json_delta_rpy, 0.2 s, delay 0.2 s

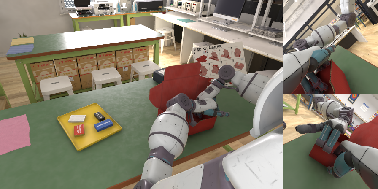R 646 -215 25, 4 9 -100, 7 99 9, 6, tips 21 45 152, 30 72 154, 6 71 154. L 582 -208 52, 10 -50 -86, 16 86 -48, 0, tips 84 -118 99, 33 -62 90, 6 -60 92. Base. Camera 53 486 685, 75 -41 -53, -48 -88 -1

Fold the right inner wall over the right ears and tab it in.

{"right": {"grip": 0.00, "thumb": {"thumb_x": 0.4, "thumb_y": -2.3, "thumb_z": 1.5}, "index": {"index_x": 0.1, "index_y": 1.4, "index_z": -0.2}}, "left": {"position": {"x": -0.2, "y": 0.1, "z": 10.3}, "middle": {"middle_x": 1.1, "middle_y": -0.7, "middle_z": 0.0}}}
